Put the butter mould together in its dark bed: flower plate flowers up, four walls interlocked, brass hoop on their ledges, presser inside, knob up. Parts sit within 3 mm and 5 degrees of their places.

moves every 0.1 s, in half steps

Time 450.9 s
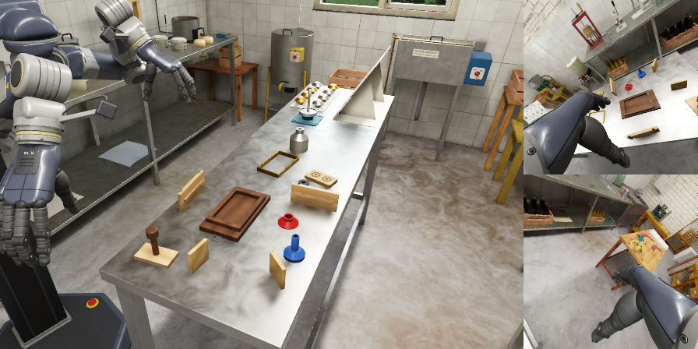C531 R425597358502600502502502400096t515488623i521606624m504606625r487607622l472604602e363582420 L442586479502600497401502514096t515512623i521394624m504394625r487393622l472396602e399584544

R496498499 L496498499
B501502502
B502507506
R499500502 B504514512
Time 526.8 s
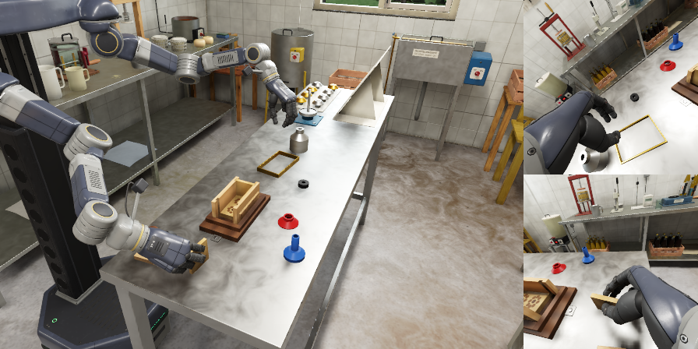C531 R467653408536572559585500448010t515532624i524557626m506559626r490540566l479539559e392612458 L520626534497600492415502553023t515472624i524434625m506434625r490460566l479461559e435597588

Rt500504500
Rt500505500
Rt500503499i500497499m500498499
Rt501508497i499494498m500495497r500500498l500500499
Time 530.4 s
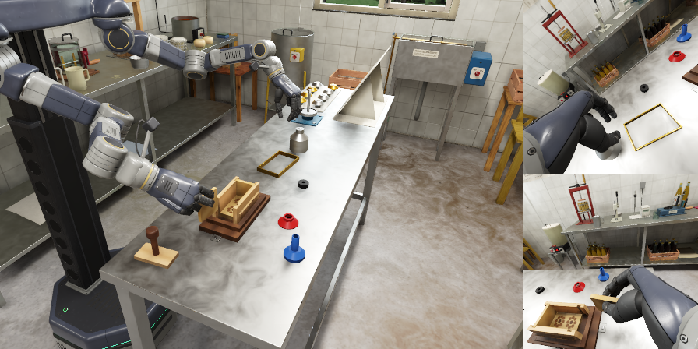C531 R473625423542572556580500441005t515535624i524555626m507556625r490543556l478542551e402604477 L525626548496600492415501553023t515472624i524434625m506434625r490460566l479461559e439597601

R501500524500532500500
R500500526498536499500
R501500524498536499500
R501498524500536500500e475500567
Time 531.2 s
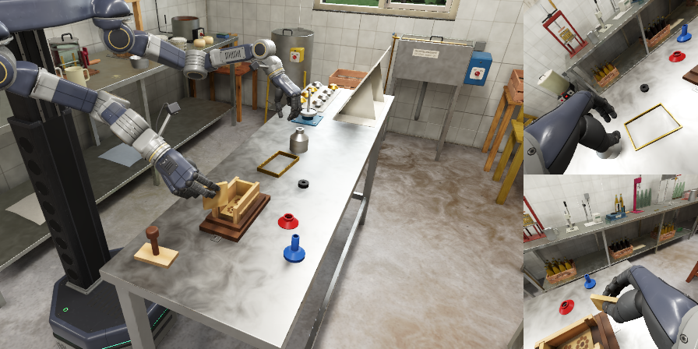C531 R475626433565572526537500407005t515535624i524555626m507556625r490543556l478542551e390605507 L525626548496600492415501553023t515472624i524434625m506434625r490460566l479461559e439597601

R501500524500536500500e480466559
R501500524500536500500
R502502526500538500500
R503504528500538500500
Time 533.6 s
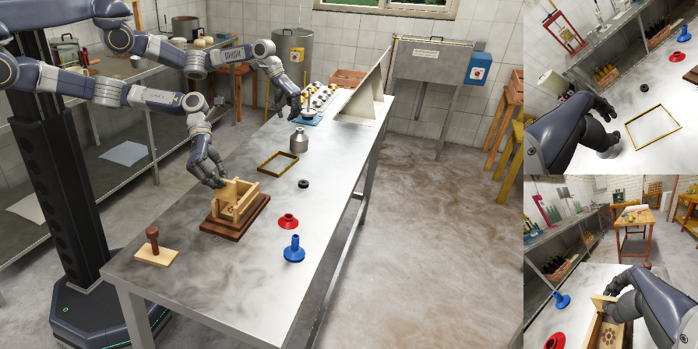C531 R479632450561572467454498411005t515535624i524555625m507556625r490543556l478542551e387597518 L525626548496600492415501553023t515472624i524434625m506434625r490460566l479461559e439597601

R501506503499502502500
R499504502
R497504501
R496506499
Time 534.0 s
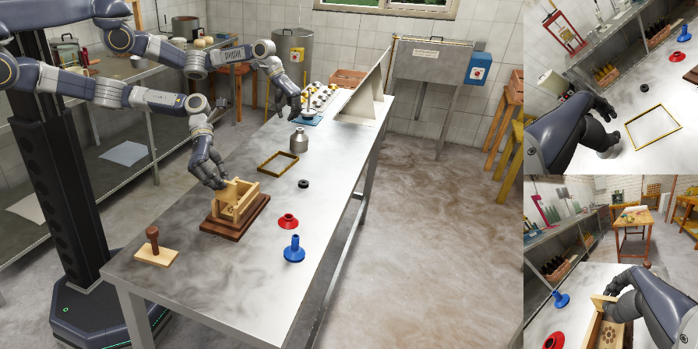C531 R480633450560572466454498411005t515535624i524555625m507556625r490543556l478542551e387597517 L525626548496600492415501553023t515472624i524434625m506434625r490460566l479461559e439597601

R497508498
R497508498
hold
hold
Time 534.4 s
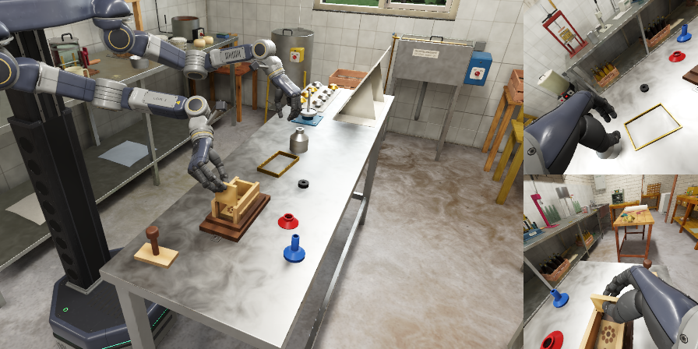C531 R480635450560572466454498411005t515535624i524555625m507556625r490543556l478542551e387598517 L525626548496600492415501553023t515472624i524434625m506434625r490460566l479461559e439597601

hold
R497514501e505498496
R497530501
R497538498
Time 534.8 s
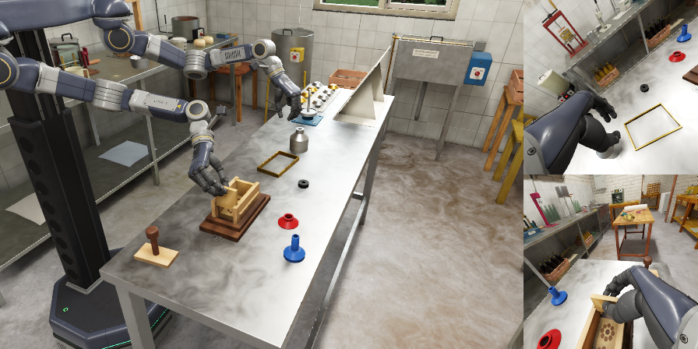C531 R480638450560572466454498411005t515535624i524555625m507556625r490543556l478542551e387599517 L525625548496600492415501553023t515472624i524434625m506434625r490460566l479461559e439597601

R497538498
R497538498
R497538501500500500500
R496530499
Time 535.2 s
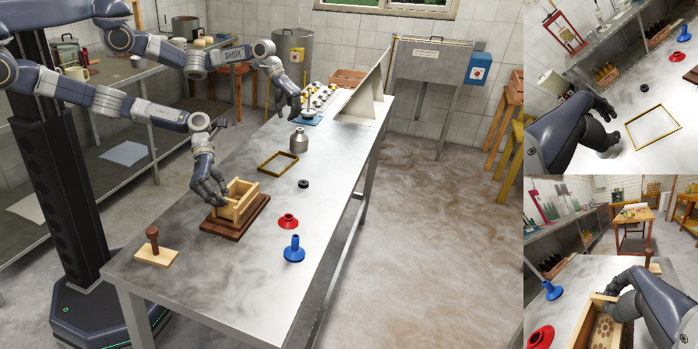C531 R480648450560572466453497412005t515535624i524555625m507556625r490543556l478542551e386603513 L525626548496600492415501553023t515472624i524434625m506434625r490460566l479461559e439597601

R497520498
hold
hold
R497500501
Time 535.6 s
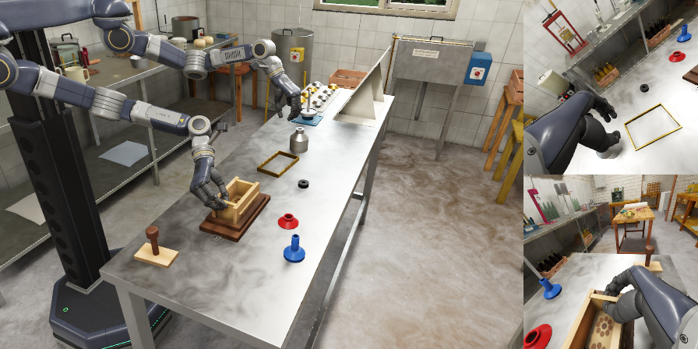C531 R480650450560572466453497412005t515535624i524555625m507556625r490543556l478542551e386604512 L525626548496600492415501553023t515472624i524434625m506434625r490460566l479461559e439597601

hold
Rt501509497i499494498m499496498 L495498497t500505500i500495500m500496500
Rt500503499i500498499m500499499 L490502479t500513500i500487500m500487500
Rt500499500i500501500m500501500 L483512460t500521500i500479500m500479500
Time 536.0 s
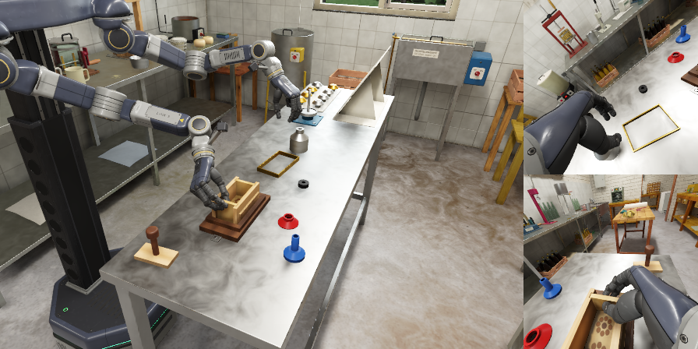C531 R480650450560572466453497412007t515535624i524556625m506557625r490543556l478542551e387604512 L524626545496600492415501553039t515480624i524426625m506426625r490460566l479461559e439597601

Rt500498500i500502500m500502500 L479536448t500526500i500475500m500475500
Rt500497500i500503500m500503500 L479560445t500527499i500474499m500474500
R497498498t500496500i500504500m500504500 L483580457t500518499i500483499
R498492499t500494500i500508500m500507500r500498504l501498503 L487590472t500510499e486534481
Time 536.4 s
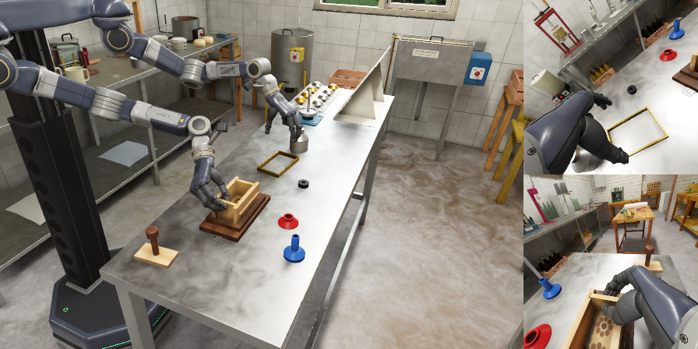C531 R480650450560572466453497412014t515531624i524560625m506561625r490543556l478542551e387604512 L521641536496600492415501553096t515509624i524397625m506397625r490460566l479461559e438604596

R497476501t500497500l501497504 L492592483i500498500e487530484
R496460499t500498500r500498507l500499504e506480513 L494584491
R492446494500502500500r500500504l501498503e505474518 L495564497
R484434485500504500500r500500502l501498503e503474517 L497542498
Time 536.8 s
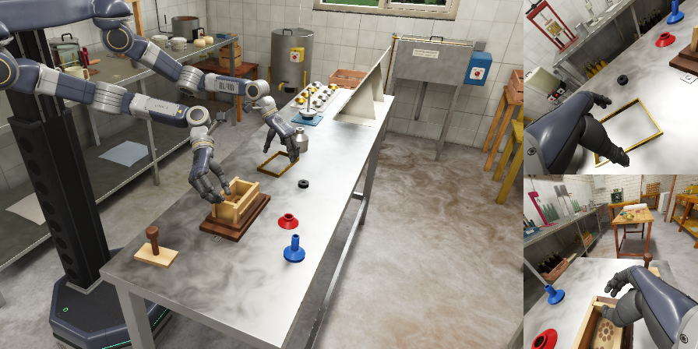C531 R479640449560572466453497412022t515528624i524565625m506565625r490541562l478539556e387600515 L520658534496600492415501553096t515511623i524396625m506396625r490460566l479461559e434610594

R465438465500508500500r500500502l501499503e499480516 L497520498
R445448445500514500500r500500502e496486514 L496504499
R434462433500518500500r500500502e497494508
R432470429498518499500r500500502l500500501e499500502
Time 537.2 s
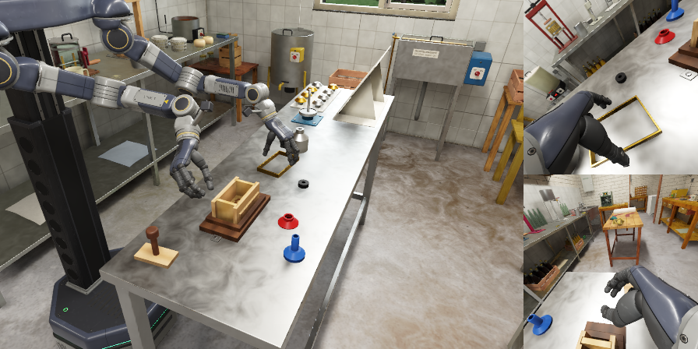C531 R467630437556573460444497417022t515528624i524565625m506565625r490541564l479539558e386597519 L520659534496600492415501553096t515511623i524396625m506396625r490460566l479461559e434611593

R430478428498518499500l500500501e501500498
R430484428500520500500r500499501e506500494
R429488427500520500500e509502489
R429490427500520500500e512502486
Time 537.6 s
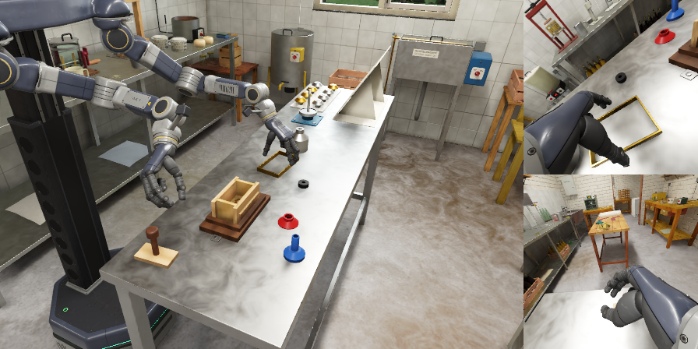C531 R452627421550572452433497426022t515528624i524565625m506565625r490540566l478539559e386597518 L520659534496600492415501553096t515511623i524396625m506396625r490460566l479461559e434611593

R429492427500520500500e515500484
R429494427500520500500e519502479
R429494427500518500500e521502475
R429496427498518499500e523500472
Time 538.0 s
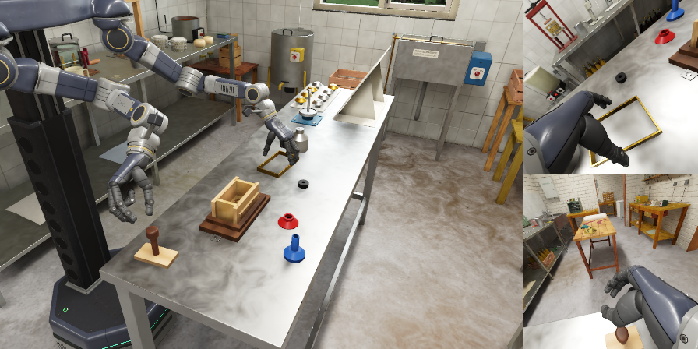C531 R437626405542572446423497436022t515528624i524565625m506565625r490540566l478539559e390598514 L520659534496600492415501553096t515511623i524396625m506396625r490460566l479461559e434611593

R431498430498518499500
R439498436500518500500
R452498449500514500500
R467498466500508500500
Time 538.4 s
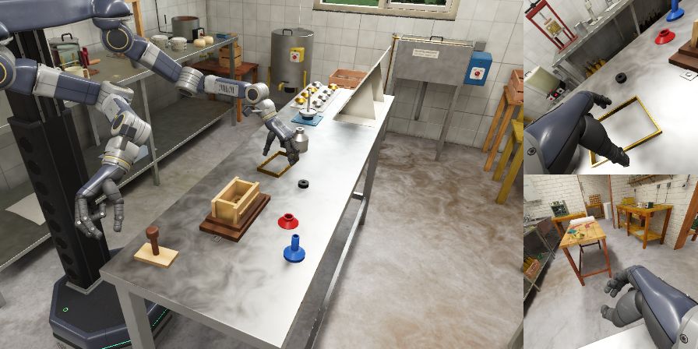C531 R425626392536572441416497446022t515528624i524565625m506565625r490540566l478539559e394598508 L520659534496600492415501553096t515511623i524396625m506396625r490460566l479461559e434611593

R481498485500504500500
hold
hold
R498500499
hold
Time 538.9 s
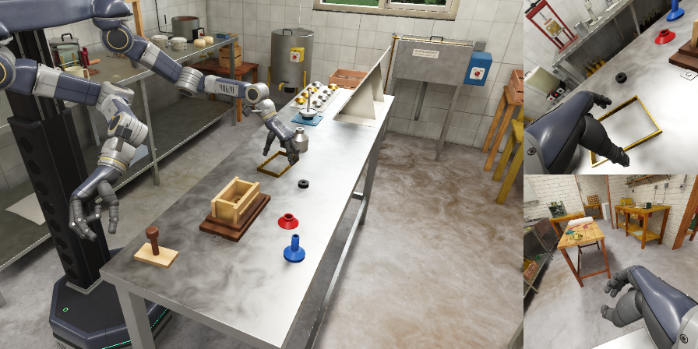C531 R424625391535572440415497447022t515528624i524565625m506565625r490540566l478539559e395598507 L520659534496600492415501553096t515511623i524396625m506396625r490460566l479461559e434611593

hold
R498500499 L497498498
R498500499 L497498498
hold
L497498498
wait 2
L497508501
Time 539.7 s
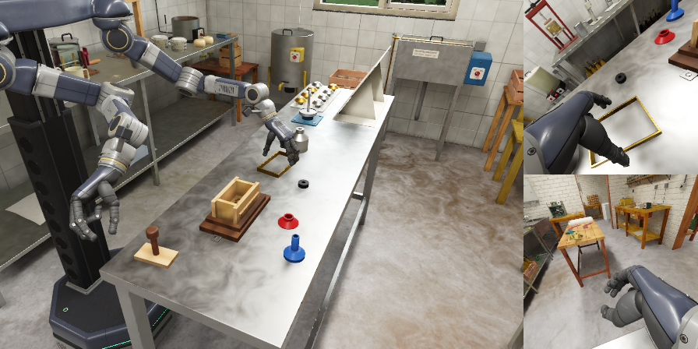C531 R424626391535572440415497447022t515528624i524565625m506565625r490540566l478539559e395598507 L520659534496600492415501553096t515511623i524396625m506396625r490460566l479461559e434611593

L499518502503500499500
L499522502
L497518501
L496510499
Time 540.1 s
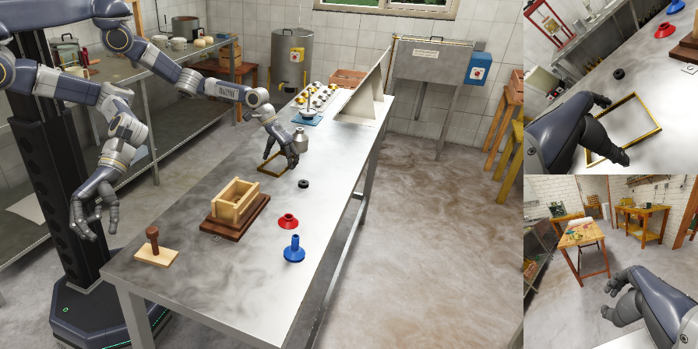C531 R424626391535572440415497447022t515528624i524565625m506565625r490540566l478539559e395598507 L520664534496600493415501553096t515511623i524396625m506396625r490460566l479461559e433612592

hold
hold
hold
Lt500493501i500508501m500508500
Li500511501m500511500
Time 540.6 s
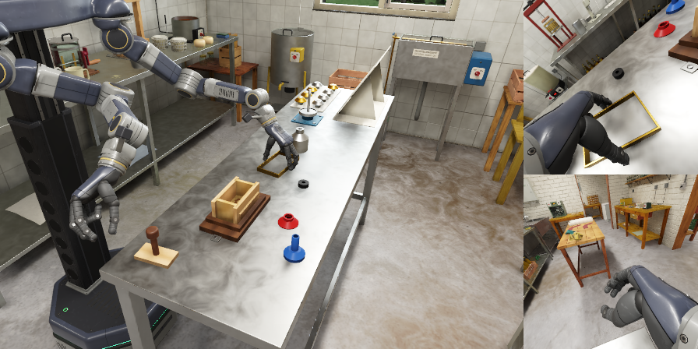C531 R424626391535572440415497447022t515528624i524565625m506565625r490540566l478539559e395598507 L520664534496600493415501553091t515507624i524401626m506400625r490460566l479461559e433613592

Lt500494501i500504500m500505500
Li500497499m500504500
Lt501484502i499504501m500506500r500500499l500500499
Lt501467501i499515502m500515499r500500497l500500498
Lt502455497i499522502m500522498l501500497
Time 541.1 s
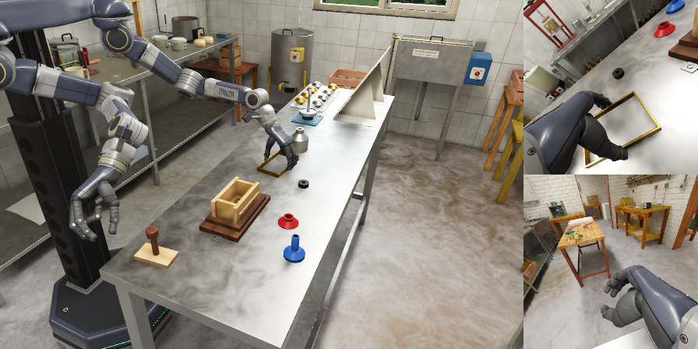C531 R424626391535572440415497447022t515528624i524565625m506565625r490540566l478539559e395598507 L520664534497600493415501553084t515502625i524403626m506404625r490460565l479461558e433613592

Lr500500497
Lt502457496i499521501m500523497r500500497l501499497
hold
L498488499r500500497l500500498
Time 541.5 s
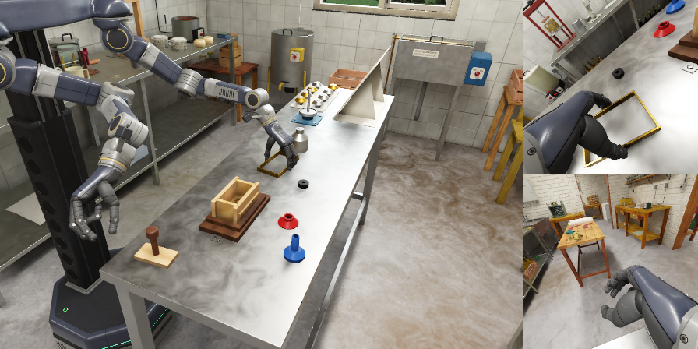C531 R424626391535572440415497447022t515528624i524565625m506565625r490540566l478539559e395598507 L520664534496600493415501553082t515501625i524404626m506404625r491460561l479460555e433613592

L498470499r500500497l500500498
L494446491
L487426480
L479418460500498500500t501458497m499523498r499499498l500499498
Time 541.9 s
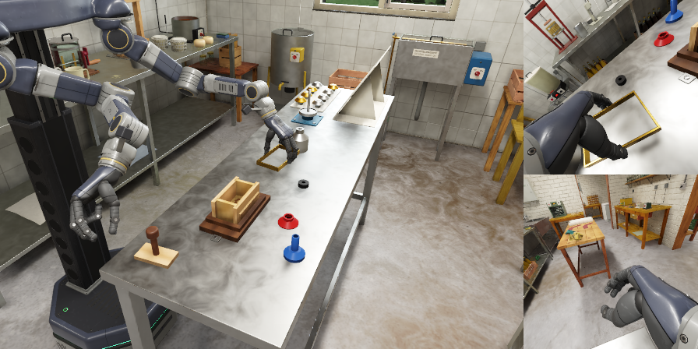C531 R424626391535572440415497447022t515528624i524565625m506565625r490540566l478539559e395598507 L519655532497600493415501553082t515501625i524404626m506404625r491460558l479460553e434611593

R497500498 L470424440500496500500e522478493
L464438424500496500500e523480484
L461452414500496500500r500498499l500499499e523486472
Re504494501 L457464409500496500500e523490462
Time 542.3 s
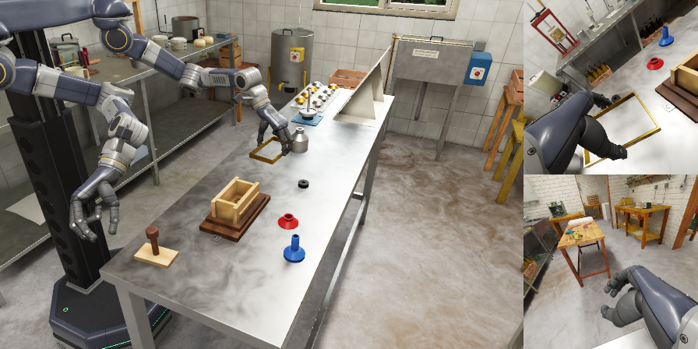C531 R424626391535572440415497447022t515528624i524565625m506565625r490540566l478539559e395599506 L513641517497600493414501550082t515501625i524404626m506404625r490459557l479459551e439607590

L455470408500496500500e521492457
L455476408500494500500e521490449
L453482407500494500500e520490444
L455486405498496499500e518490440
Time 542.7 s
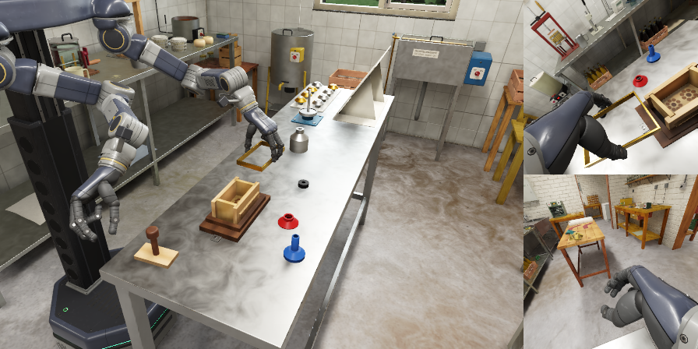C531 R424626391535572440415497447022t515528624i524565625m506565625r490540566l478539559e395598507 L503637497497600493412501547082t515501625i524404626m506404625r490458556l478459551e443605579

L455490405498496499500e517488434
L455494405500494500500r500499499e513488429
L455496405500494500500e511486426
L457502409500496500500t503457497e505488427
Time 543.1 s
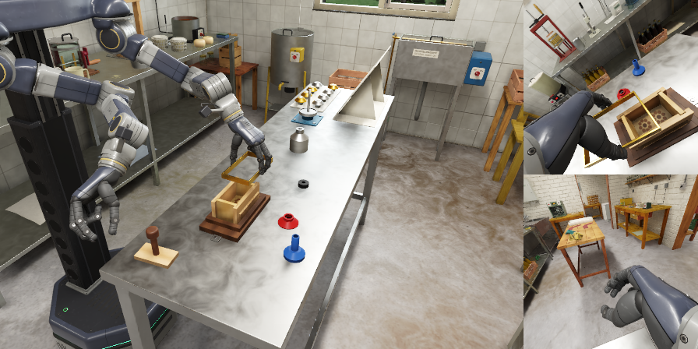C531 R424626391535572440415497447022t515528624i524565625m506565625r490540566l478539559e395598507 L494636476497600492410501543082t515501625i524404626m506404625r490457556l478459551e446603564

L459512418500496500500e499490430
L467522437e493496445
L482524466498498499500e493504471
L491520489
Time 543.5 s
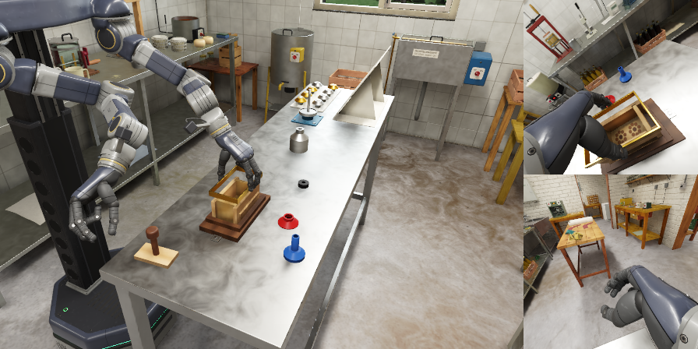C531 R424626390535572441415497447022t515528624i524565625m506565625r490540566l478539559e395598507 L487640462498600492409501541082t515502625i524404626m506404625r490457556l478459551e445602553

L497512498
L497504501
hold
hold
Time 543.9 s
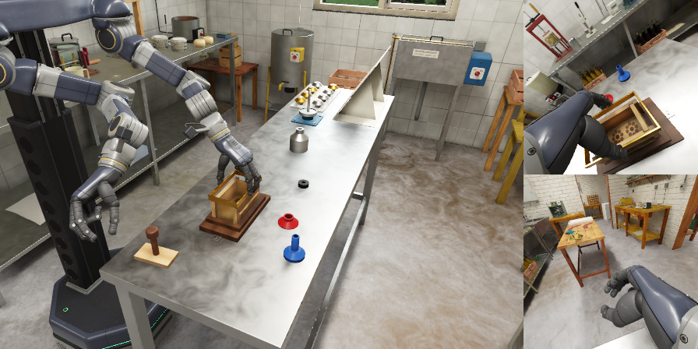C531 R424626391535572441415497447022t515528624i524565625m506565625r490540566l478539559e395598507 L487642461498600492409501541082t515502625i524404626m506404625r490457556l478459551e445603553

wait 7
L499498502
Lt501457496
hold
hold
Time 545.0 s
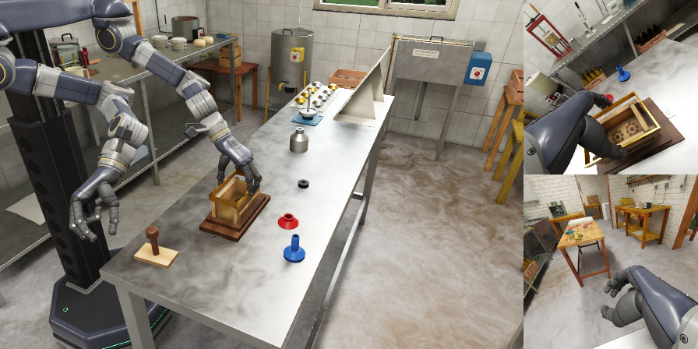C531 R424626391535572441415497447022t515528624i524565625m506565625r490540566l478539559e395598507 L487642461498600491409501541082t515501625i524404626m506404625r490457556l478459551e445603553

L496500502502500501500
L497504505
L498508503
L496510502t502458497i499520501m500523498
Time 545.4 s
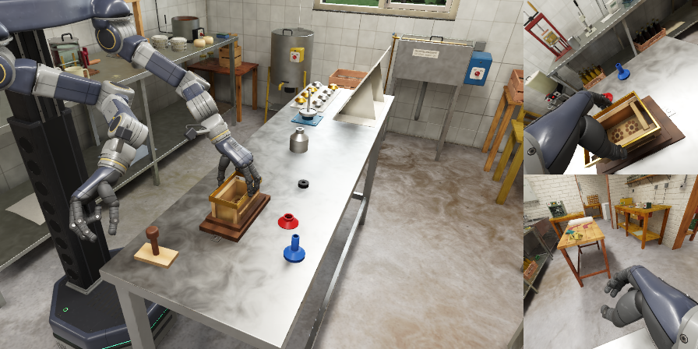C531 R424626391535572441415497447022t515528624i524565625m506565625r490540566l478539559e395598507 L487644462497600492409501541082t515501625i524404626m506404625r490457556l478459551e444604553

L497514501
L497520501
L497524501
L497522501
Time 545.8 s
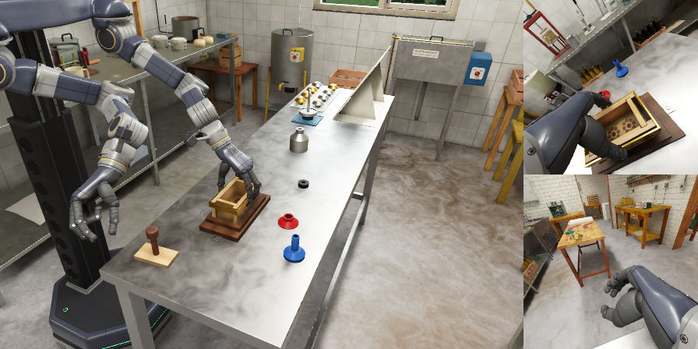C531 R424626391535572441415497447022t515528624i524565625m506565625r490540566l478539559e395598507 L487649462497600492409501541082t515501625i524404626m506404625r490457556l478459551e443605553

L497512501
hold
hold
Rt500491500i500509500m500510500 L497500501t501478501i499510501m500512500
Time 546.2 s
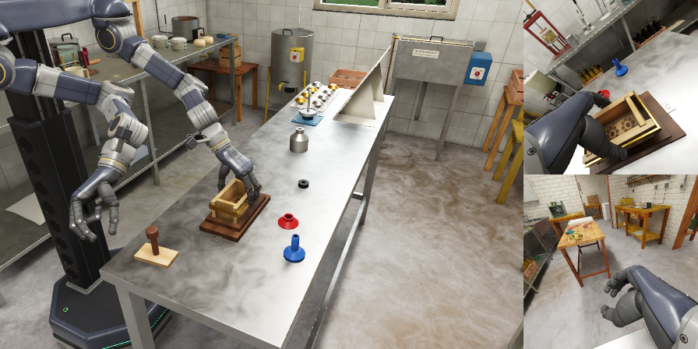C531 R424626391535572441415497447023t515528624i524566625m506566625r490540566l478539559e395598507 L487650462497600492409501541082t515501625i524404626m506404625r490457556l478459551e443606553

Rt500486500i500514500m500514500 L497502501t500501500i500501500m500501500
L497500501t500501500i500499500m500499500
Lt500502500i500497500m500497500
L497498501t500502500i500500501m500496500
